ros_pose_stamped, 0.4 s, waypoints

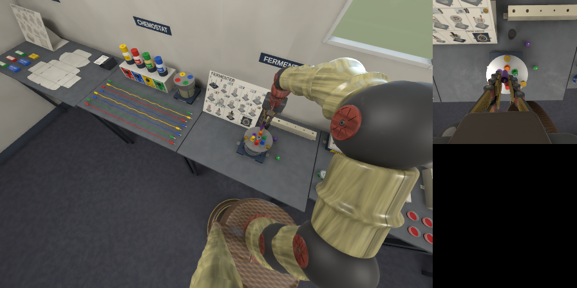R 553 160 1062, 1 -1 -100, -1 -100 1, 16. Base. Camera 33 218 1722, 40 17 -90, 40 -92 0
pose: {position: {x: 0.5534, y: 0.1597, z: 1.0622}, orientation: {x: 1.000, y: -0.005, z: 0.004, w: 0.004}}
gripper: {position: 0.0159}
base: {forward: 0.0000, left: 0.0000, turn_left: 0.000}

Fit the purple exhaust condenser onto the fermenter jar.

pose: {position: {x: 0.5388, y: 0.1819, z: 1.0321}, orientation: {x: 1.000, y: -0.014, z: -0.002, w: 0.002}}
gripper: {position: 0.0110}
base: {forward: 0.0001, left: -0.0003, turn_left: 0.001}
